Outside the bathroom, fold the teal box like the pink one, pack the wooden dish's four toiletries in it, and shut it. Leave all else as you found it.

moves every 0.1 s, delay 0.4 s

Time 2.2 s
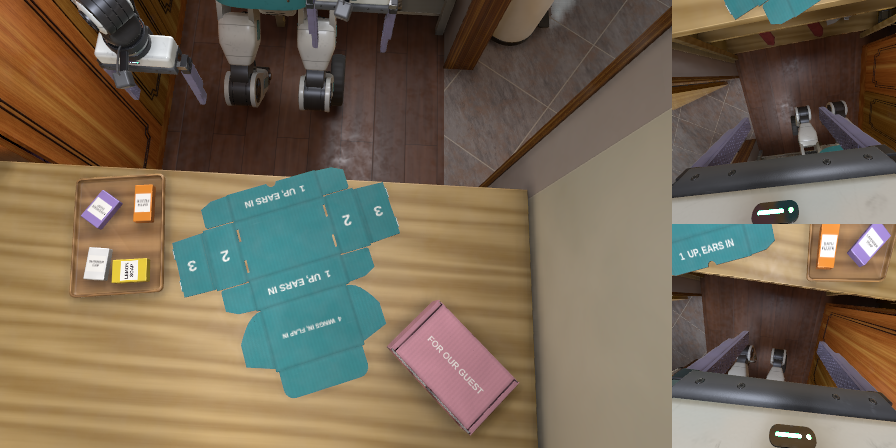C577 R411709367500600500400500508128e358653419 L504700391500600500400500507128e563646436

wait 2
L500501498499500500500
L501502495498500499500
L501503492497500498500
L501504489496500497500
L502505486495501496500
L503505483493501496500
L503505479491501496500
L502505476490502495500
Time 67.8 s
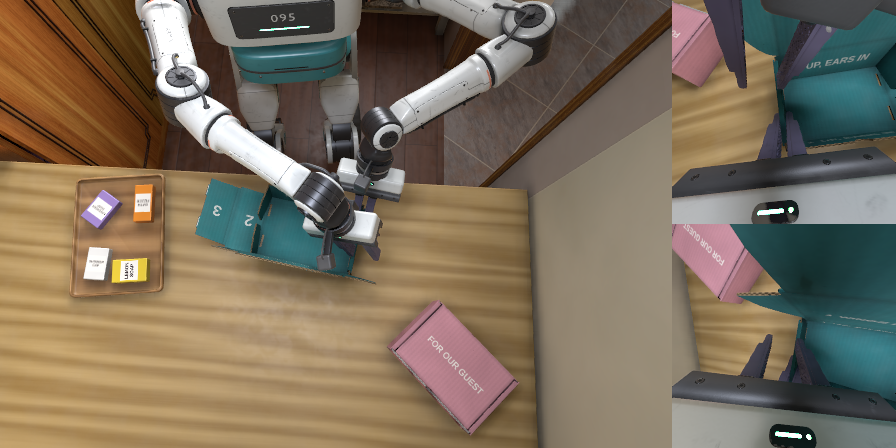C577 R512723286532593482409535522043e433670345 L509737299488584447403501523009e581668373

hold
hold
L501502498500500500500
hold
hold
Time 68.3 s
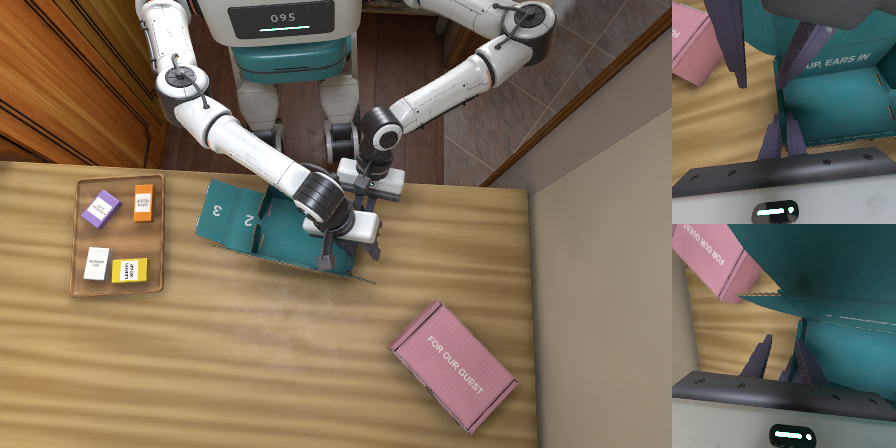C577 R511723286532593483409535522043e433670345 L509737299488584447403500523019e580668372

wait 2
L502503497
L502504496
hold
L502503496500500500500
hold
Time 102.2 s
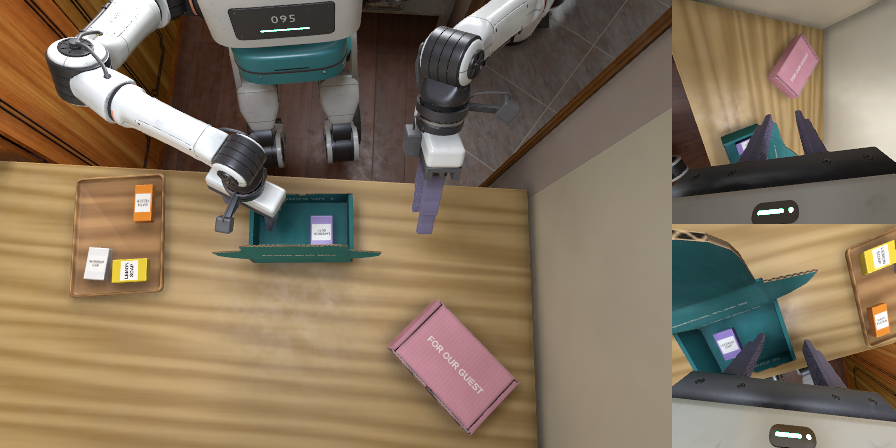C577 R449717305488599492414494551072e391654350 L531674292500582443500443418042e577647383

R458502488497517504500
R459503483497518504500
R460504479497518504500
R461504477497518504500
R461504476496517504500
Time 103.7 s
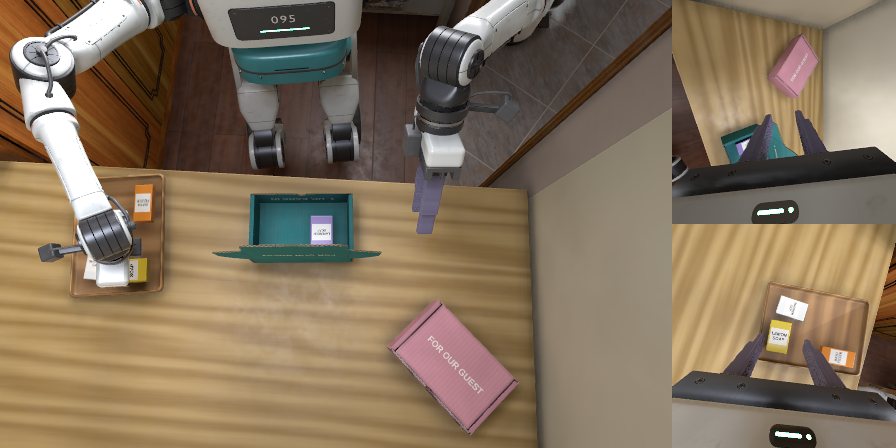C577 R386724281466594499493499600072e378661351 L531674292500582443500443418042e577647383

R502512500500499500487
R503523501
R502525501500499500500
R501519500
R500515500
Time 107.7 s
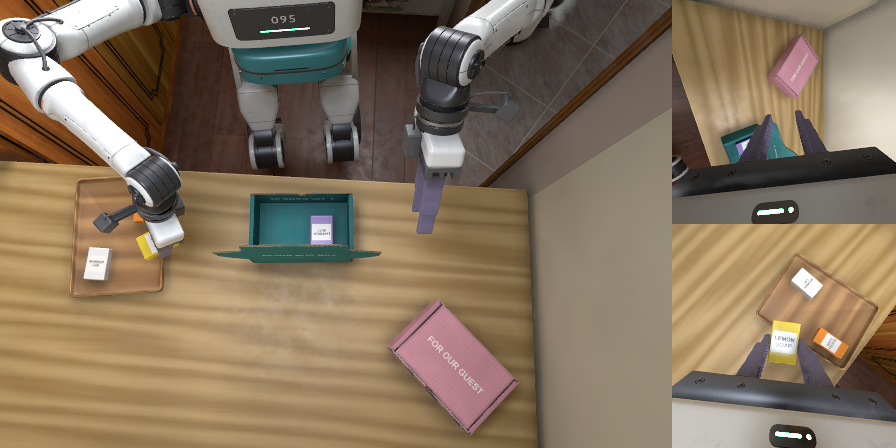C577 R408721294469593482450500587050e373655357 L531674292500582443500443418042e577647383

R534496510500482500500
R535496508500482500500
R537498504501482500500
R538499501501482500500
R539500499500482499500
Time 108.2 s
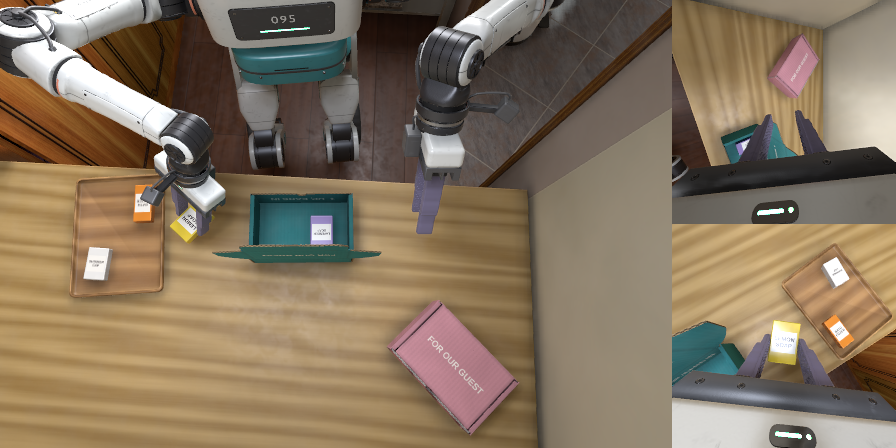C577 R426717302477593473424500565050e376651358 L531674292500582443500443418042e577647383

R539500498500482499500e519499493
R539500497500482500500
R539501497500482500500
R537507497499483499500
R533513497499485499500
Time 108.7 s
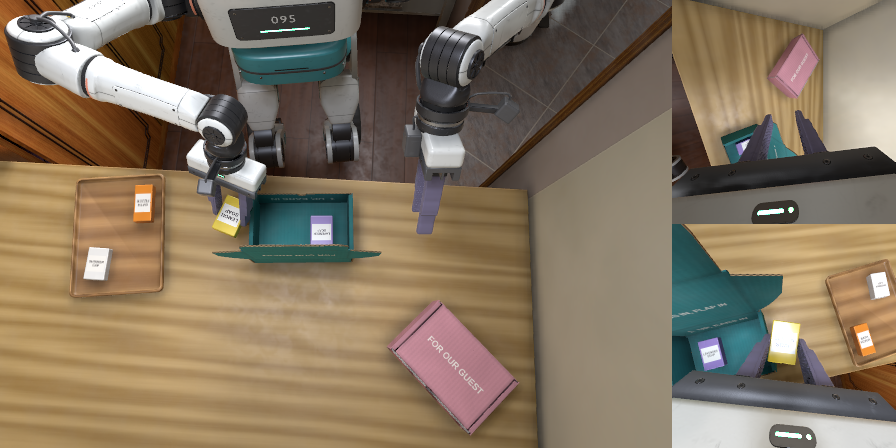C577 R446716304487594467406500535050e385650354 L531674292500582443500443418042e577647383

R521524496500490500500
R509533496500496500500
R501538496
R499536497e500513494
R499528498e501509496
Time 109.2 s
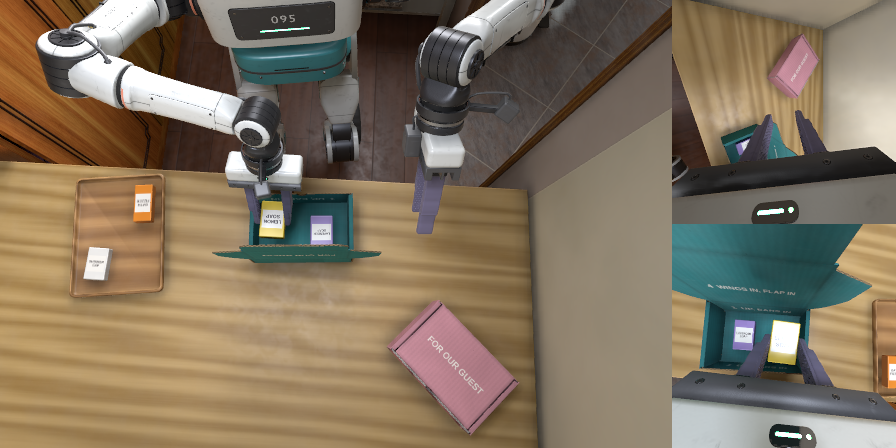C577 R466720303498593464400500504050e396653349 L531674292500582443500443418042e577647383

R500519499
R500510500
R500503501
hold
hold
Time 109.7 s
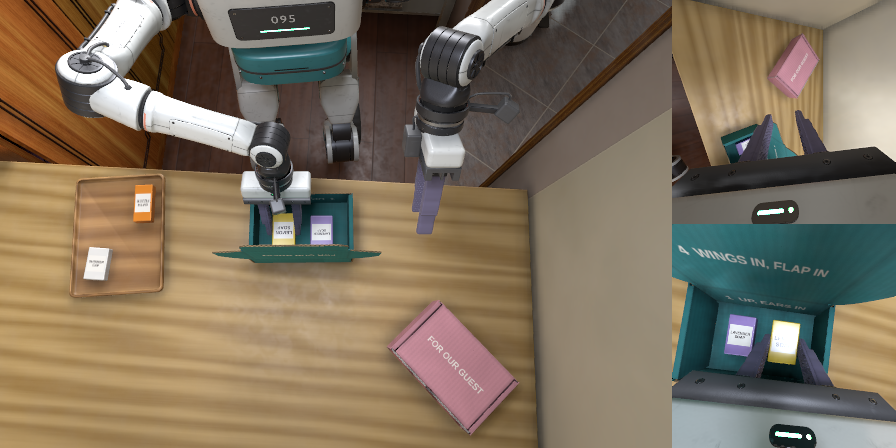C577 R468738301500593464400500500050e398660345 L531674292500582443500443418042e577647383

R500500500500500500514
hold
hold
hold
hold
hold
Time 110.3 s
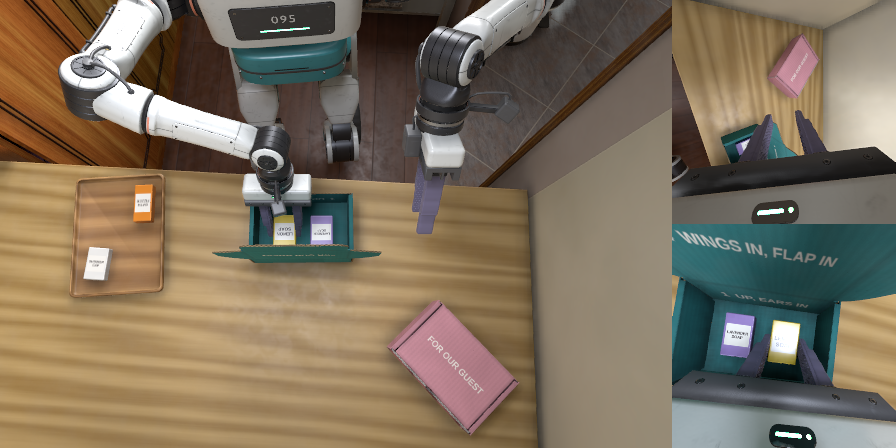C577 R468740301500593464400500500055e398661345 L531674292500582443500443418042e577647383

R500494500
R500483500
R500470500
R500460500
R492459500
R479465502
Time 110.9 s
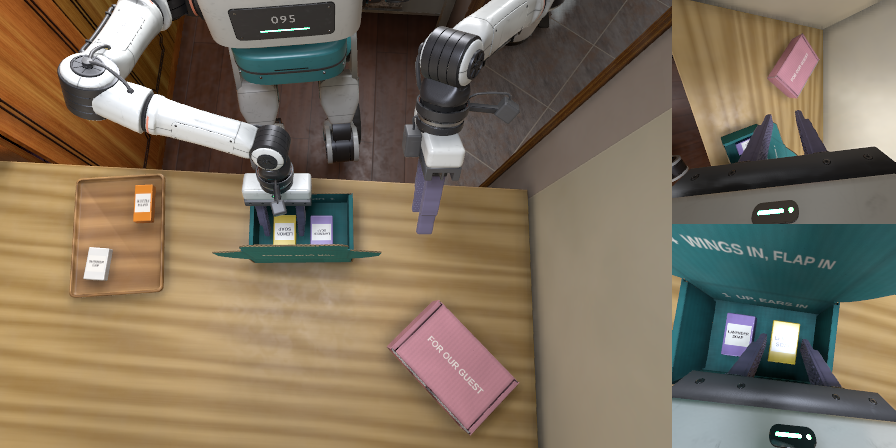C577 R468738301500593464400500500064e398661345 L531674292500582443500443418042e577647383

R465476504500501500500
R454489505e459495516
R448496505500501500500
R447498505
R447499503501501501500
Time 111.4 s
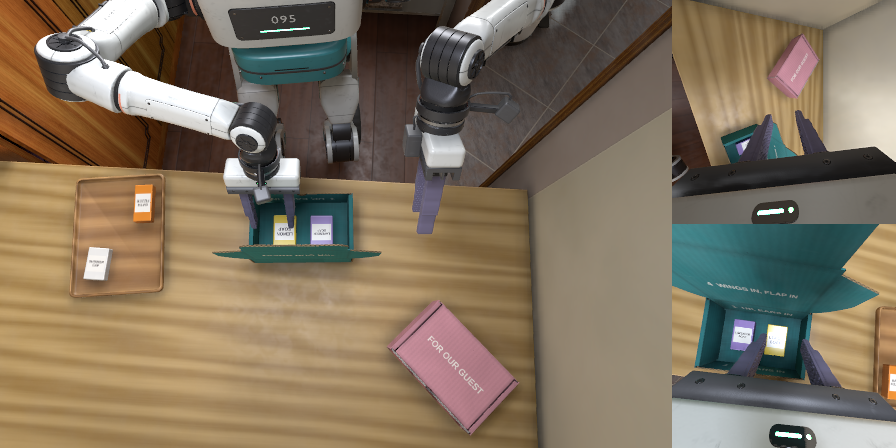C577 R462719301500593464400500500064e393654349 L531674292500582443500443418042e577647383

R448500499501502501500
R448501494
R448503490500501500500e468513521
R449505487500501500500e473513520
R450505485500502501500e478514517
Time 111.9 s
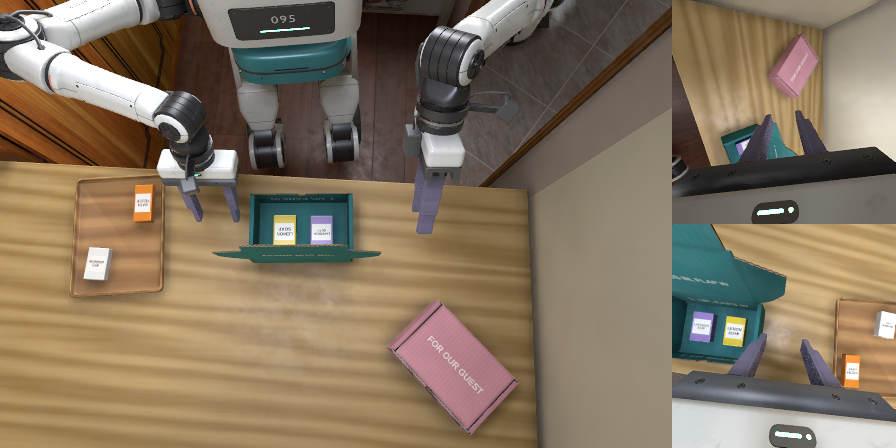C577 R431717303499593464400500503064e365657362 L531674292500582443500443418042e577647383

R450506484e481515515
R450506483e483514514
R450506483500501500500e486512513
R451506483500502500500
R451505483
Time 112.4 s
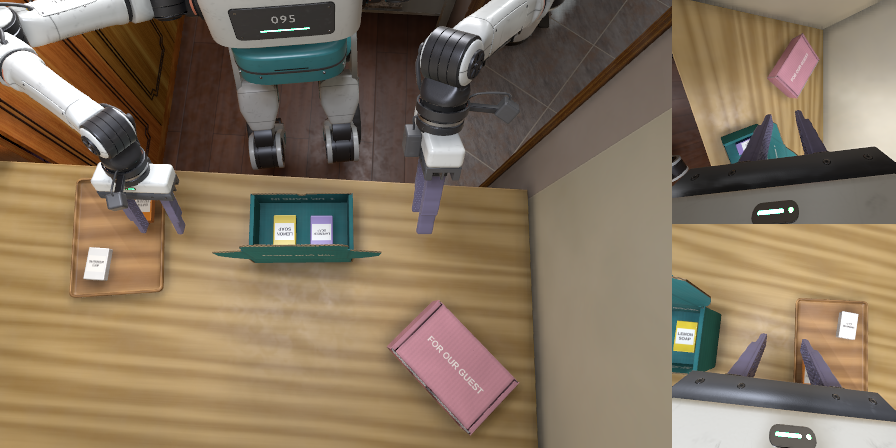C577 R403719297499594465400500505064e350665372 L531674292500582443500443418042e577647383

R450505483499501501500
R456510485499501501500
R466518489
R479518493500501501500
R491509497
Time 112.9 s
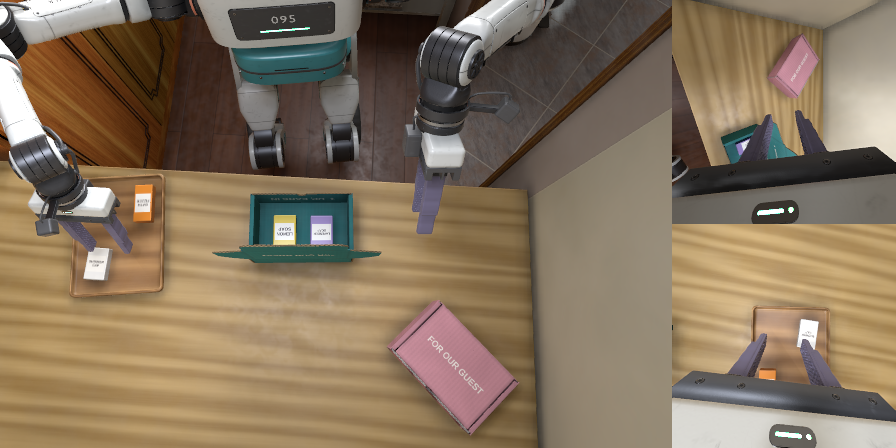C577 R379722288498594465400501506064e345671377 L531674292500582443500443418042e577647383

hold
hold
R500500500
R500502500
R500514500
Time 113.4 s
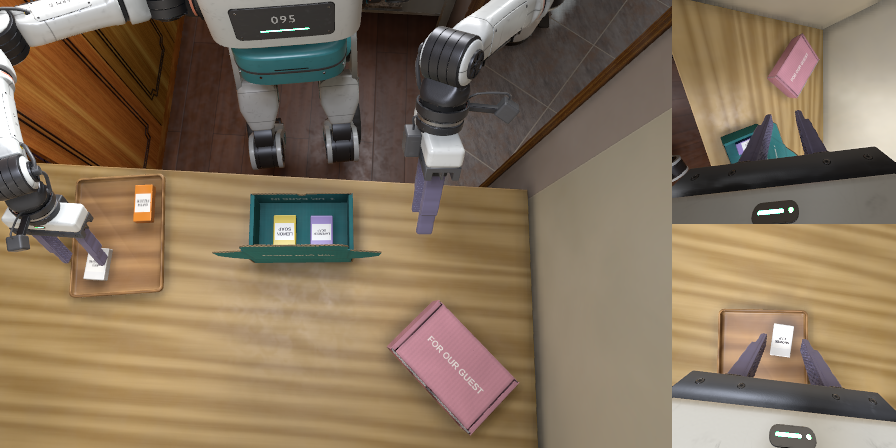C577 R366728284497594465400500507064e343675378 L531674292500582443500443418042e577647383

R500525501
R500527501
R500521500
R500512500e499500502
hold
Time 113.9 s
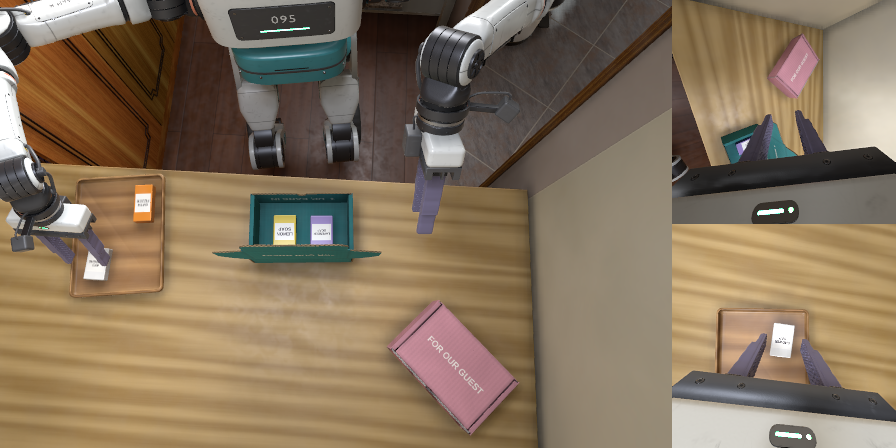C577 R366734284497593465400499507064e342677379 L531674292500582443500443418042e577647383

hold
hold
R500500500500500500478
hold
hold
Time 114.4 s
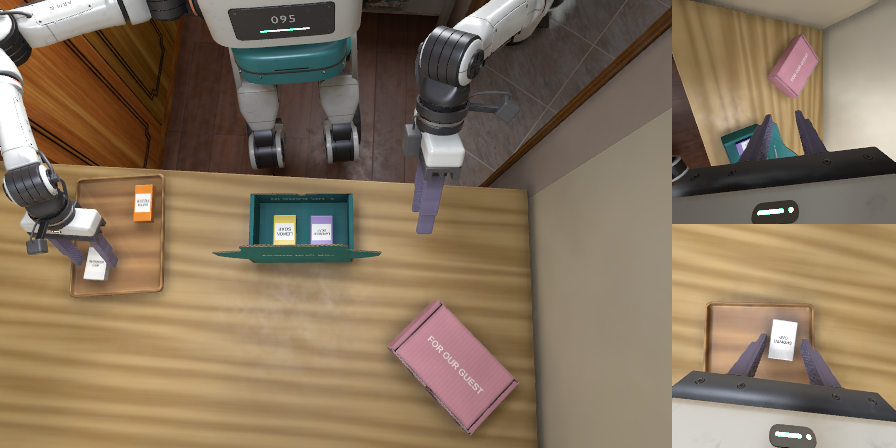C577 R366740284497593464400500507064e342678379 L531674292500582443500443418042e577647383

hold
R500499500
R500492500
R500483500500500500497
R501472500
R501466500
R500477500
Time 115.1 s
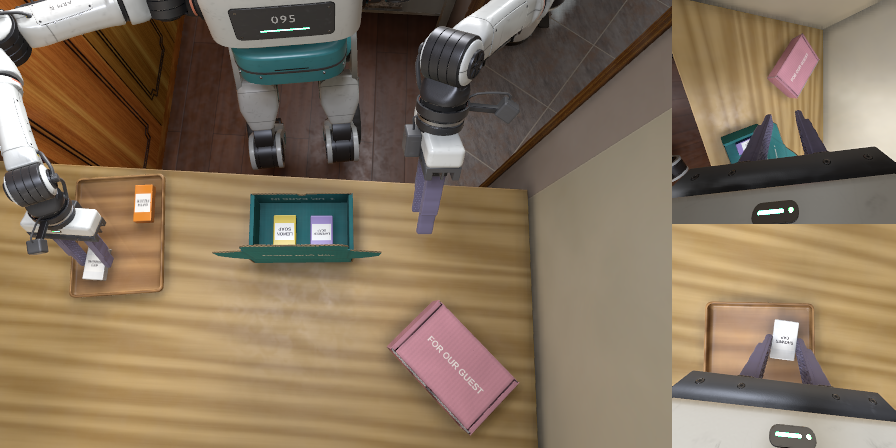C577 R366739285497593464400500507044e342677379 L531674292500582443500443418042e577647383

R500492500
hold
hold
R522497507
R543493514
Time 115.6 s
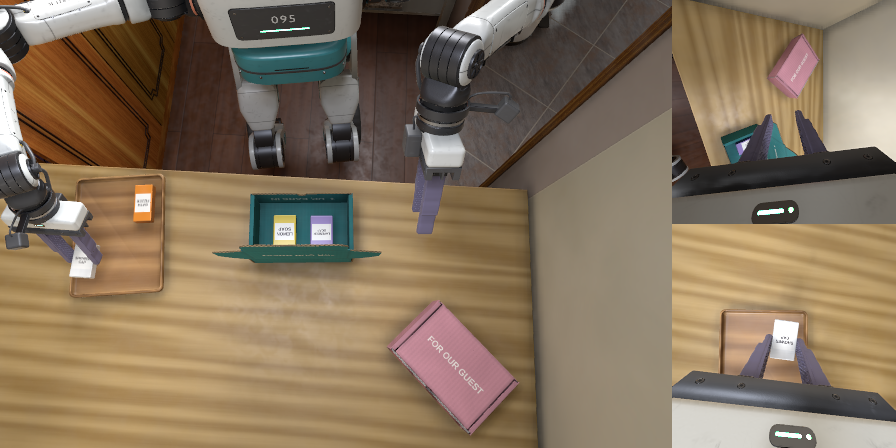C577 R366727285497593464400500507044e343674379 L531674292500582443500443418042e577647383

R552490517500499500500e506489495
R551491517e509486492
R551492517
R552492517500499499500
R552491517500498499500
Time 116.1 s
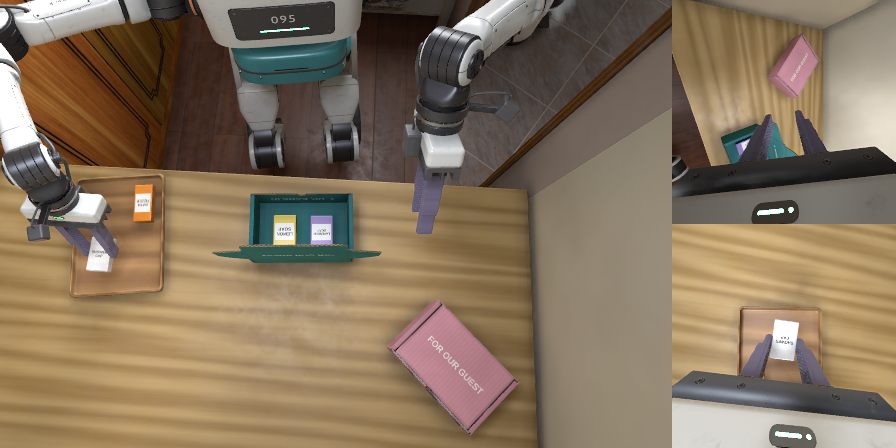C577 R378725288497593464400499507044e344673378 L531674292500582443500443418042e577647383

R551491517e520483484
R551492517501499500500e524480483
R552492516e527481482
R553493512500499499500e530483481
R554495509500498499500e534484480
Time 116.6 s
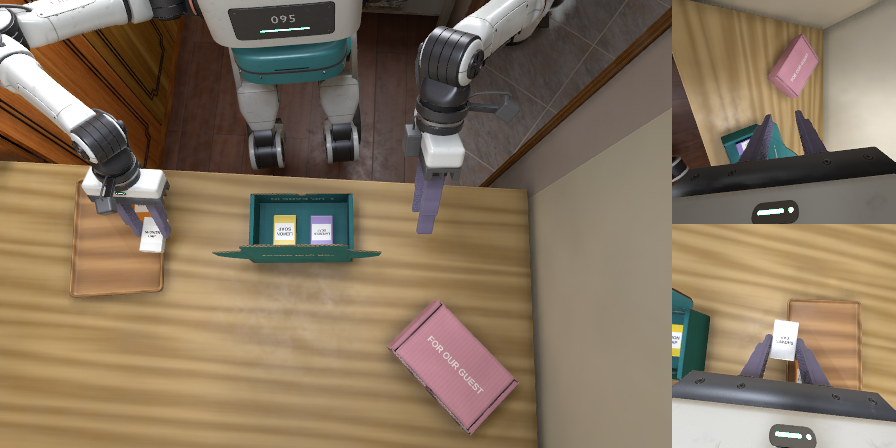C577 R409720298498593464400500505044e352664370 L531674292500582443500443418042e577647383

R554497506e539486479
R554499502e543488480
R555500499500499500500
R555500499
R554500498500498499500
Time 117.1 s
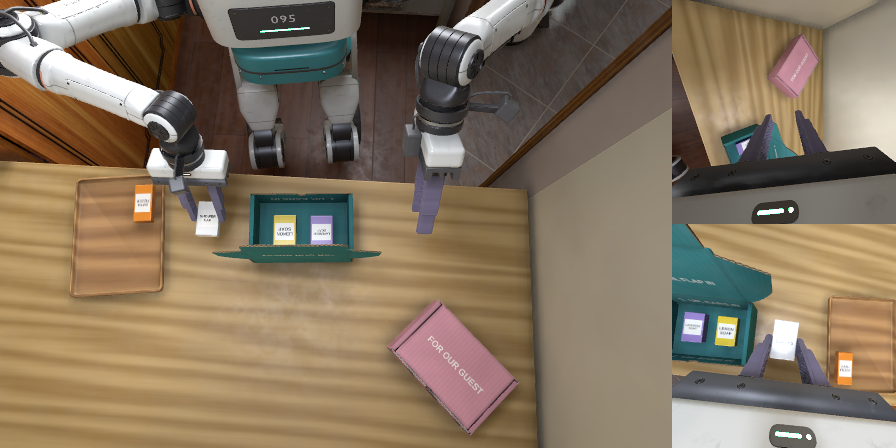C577 R435716304498593464400500503044e366656361 L531674292500582443500443418042e577647383

R554501498
R555501498
R553502498499499500500e550501496
R544511496e541505497
R532522495e530511495
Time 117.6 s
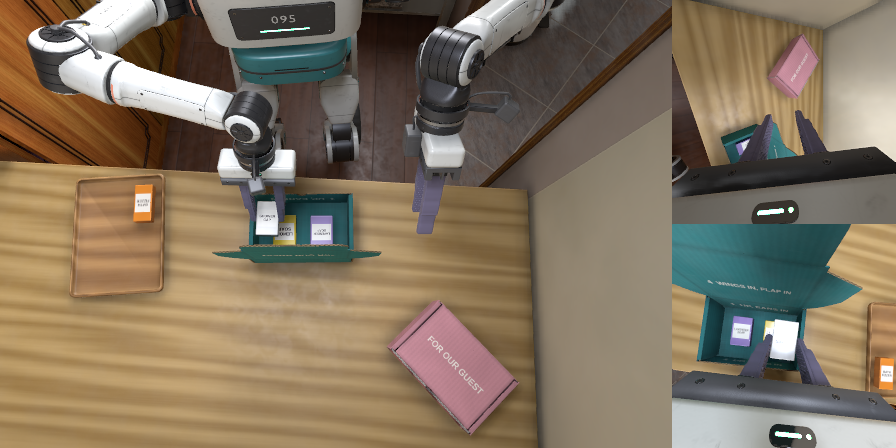C577 R468716304499594465400500502044e397652350 L531674292500582443500443418042e577647383

R517532495500499499500e515515493
R505536495
R500531496
R499522498
R500511500
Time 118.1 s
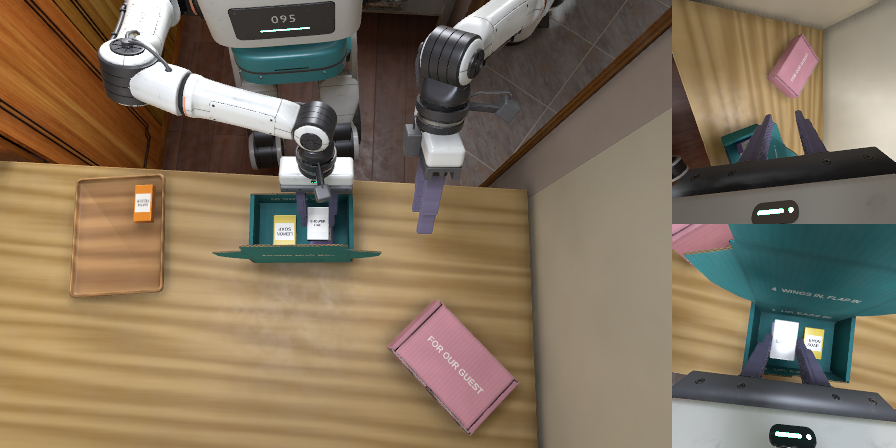C577 R489723302499594465400499501044e416654347 L531674292500582443500443418042e577647383

hold
hold
R500501500500500500518
hold
hold
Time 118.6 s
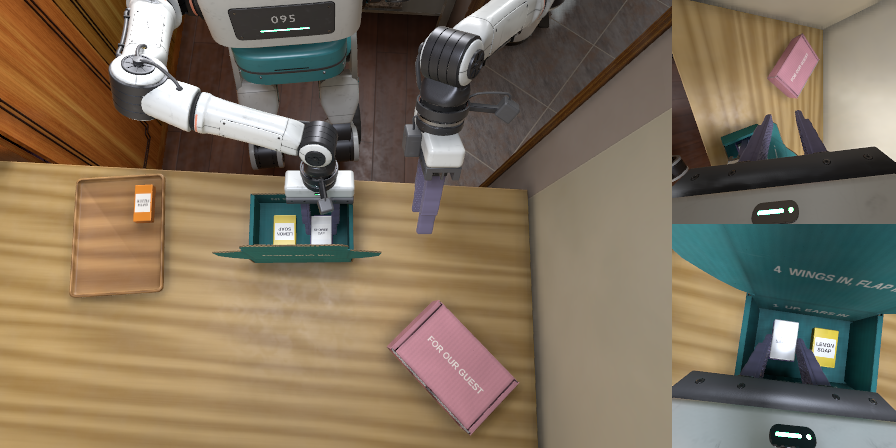C577 R489735301500593464400500500044e418661345 L531674292500582443500443418042e577647383

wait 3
R500497500
R500487500
R499476500
R496464500
R490459501
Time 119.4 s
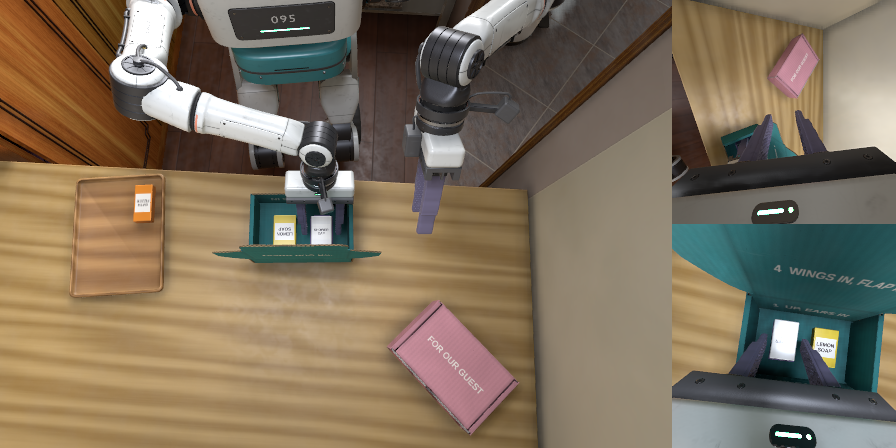C577 R489735301500593464400500500062e418661345 L531674292500582443500443418042e577647383

R473471503501500500500
R456487506502500500500
R447496506503500500500e450494506
R446498507503499500500
R447499507503499501500
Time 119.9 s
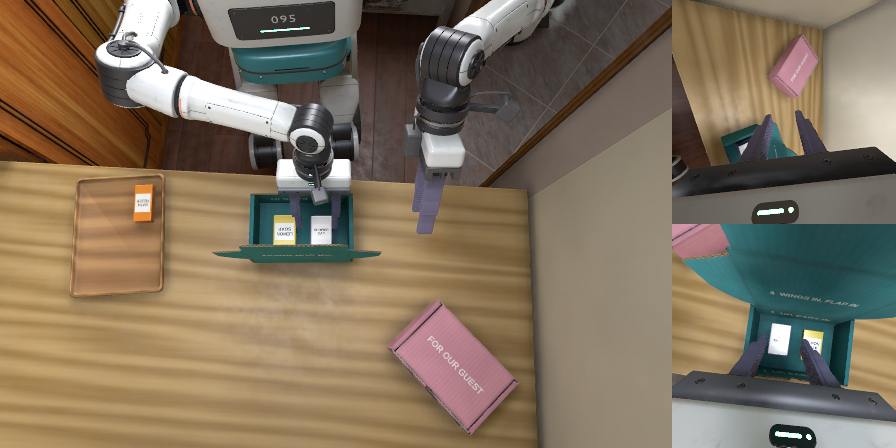C577 R486719301500593464400500500062e415655347 L531674292500582443500443418042e577647383

R446499507503500501500
R446498507503500501500
R446499507503500501500
R447500507503500501500e457508522
R447501508503500501500e459509525
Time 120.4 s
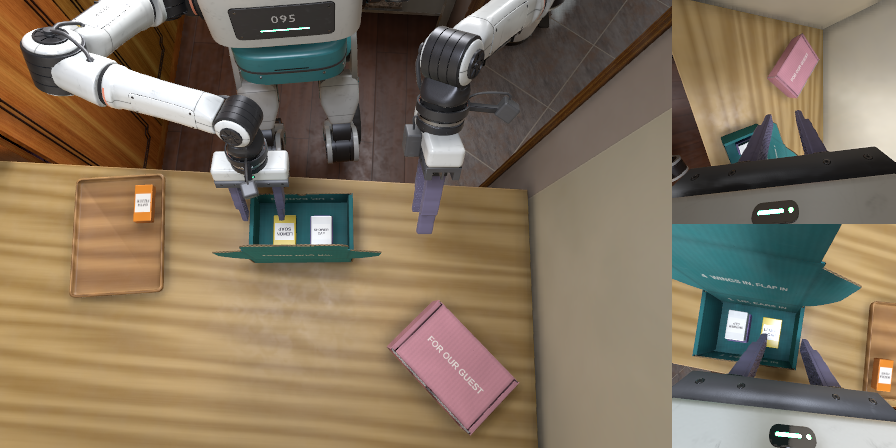C577 R454717305501595469400500499062e383653353 L531674292500582443500443418042e577647383

R447502510503500500500e460513526
R447505511503500500500e462516527
R447506511503500501500
R448506511503499501500
R448507511
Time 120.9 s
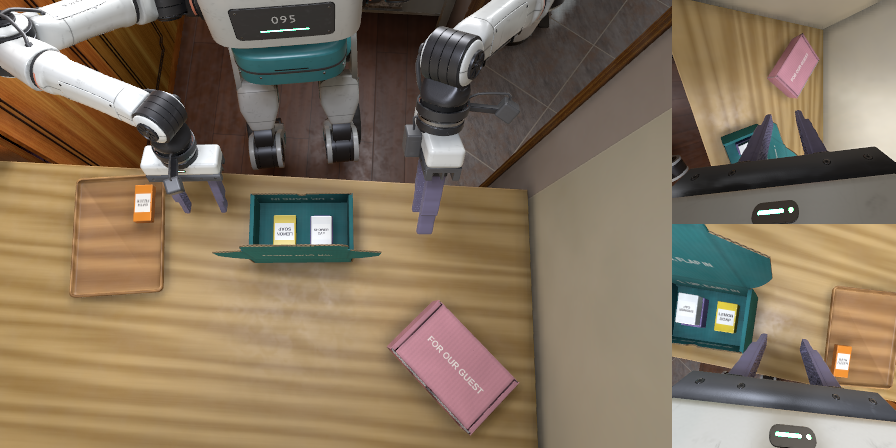C577 R428717309501596473400500498062e364658362 L531674292500582443500443418042e577647383

R449508511502500501500
R459515510502500501500
R471521507502500501500
R484515503
hold
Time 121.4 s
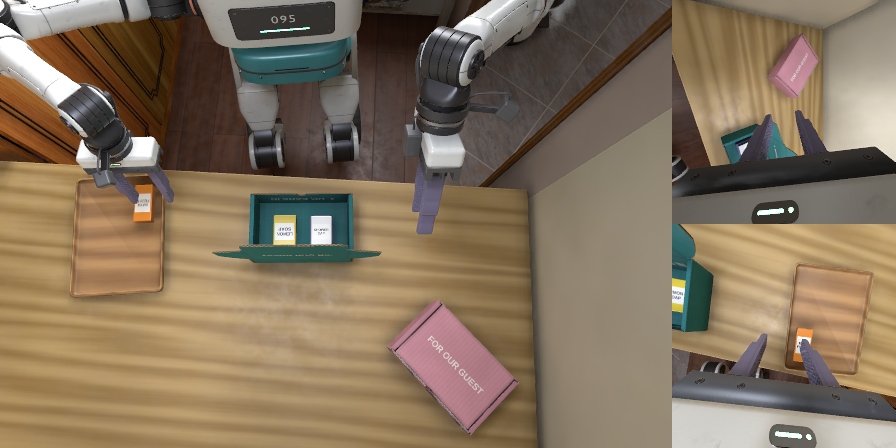C577 R396721316501597477400501497062e342672382 L531674292500582443500443418042e577647383

R500500500
hold
R500502500500500500486
R501512499
R501522499
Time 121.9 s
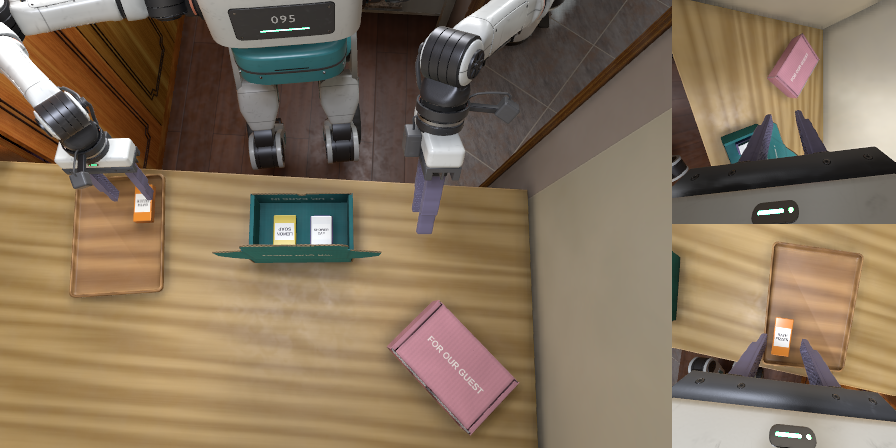C577 R388727318501598479400500497062e338677387 L531674292500582443500443418042e577647383

R501523500
R501519500
R500516500e499501502
R500514500
R500507500
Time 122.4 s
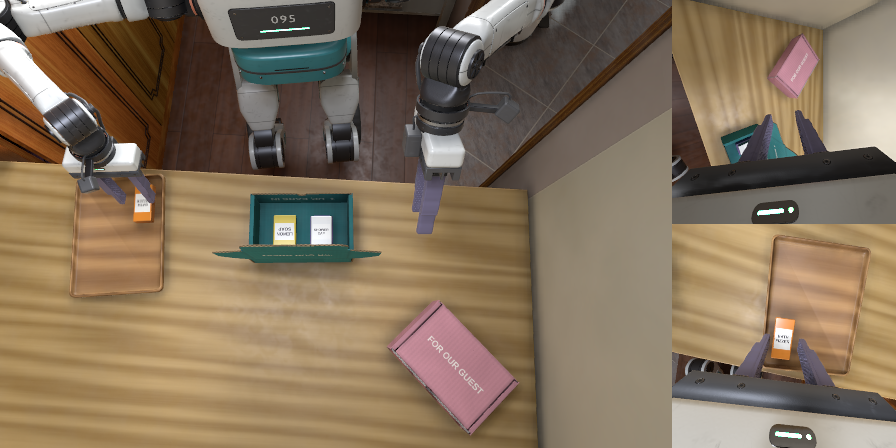C577 R388733318500598479400500497048e338678387 L531674292500582443500443418042e577647383

hold
R500500500
hold
R500500500500500500488
hold
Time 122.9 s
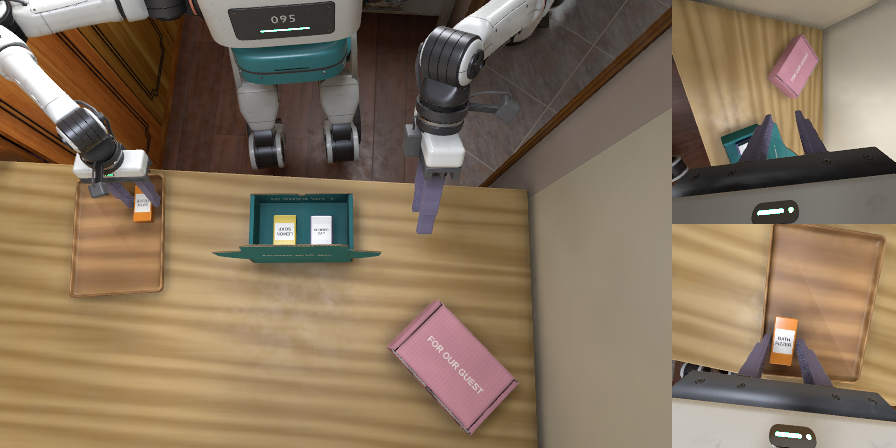C577 R388740318501598479400500497048e338679387 L531674292500582443500443418042e577647383

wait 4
R500499500
R500492500500500500496
R500482500
R500472500
R500466500
R500477500
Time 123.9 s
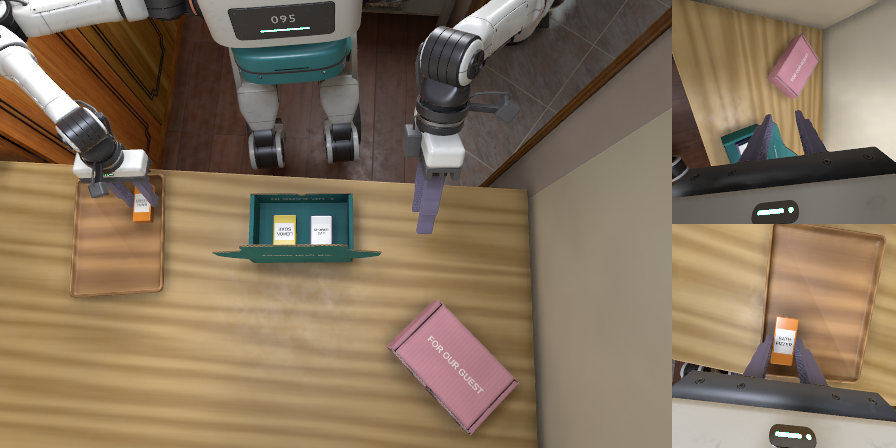C577 R388740318501598479400500497039e338680388 L531674292500582443500443418042e577647383

R501492500
hold
hold
R520495495
R541490491500501500500e520477472
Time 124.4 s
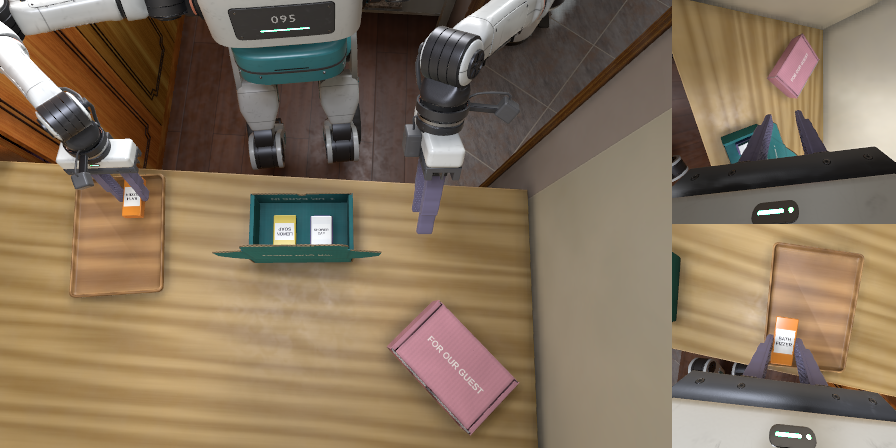C577 R389727318501598479400500497039e339676387 L531674292500582443500443418042e577647383

R550488489e526473467
R549487490e528476469
R548488490e530478471
R548489490e534480472
R550490490e535483474
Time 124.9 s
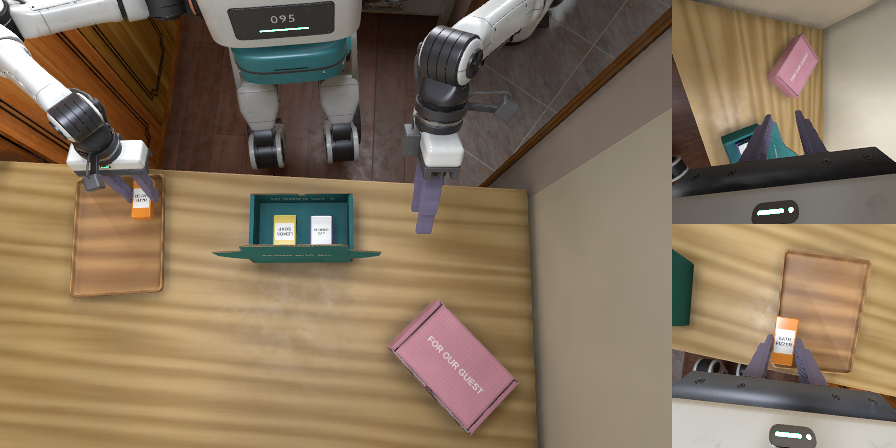C577 R397725316500598479400500498039e343671380 L531674292500582443500443418042e577647383

R550492490500501499500e538485475
R549494491e539487477
R550496491e541489479
R550498492499500500500
R550499492
